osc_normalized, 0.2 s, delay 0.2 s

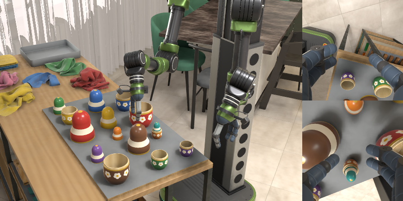R 524 81 137, 1 -5 -100, -37 -93 4, 42, tips 0 -30 145, 12 29 147, -12 29 147. L 383 479 174, 0 0 -100, 98 17 0, 50, tips 0 35 146, 12 -33 147, -12 -33 147. Base. Camera 1256 1343 977, -48 -74 -47, -84 54 0

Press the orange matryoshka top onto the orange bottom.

[0.124, -0.074, -0.084, 0.017, 0.000, -0.046, 0.34, 0.000, 0.000, 0.000, 0.000, 0.000, 0.000, 0.000, 0.000, 0.000, 0.000, 0.000, 0.000, 0.000, 0.000, 0.000, 0.20, 0.000, 0.000, 0.000, 0.000, 0.000, 0.000, 0.000, 0.000, 0.000, 0.000, 0.000, 0.000]
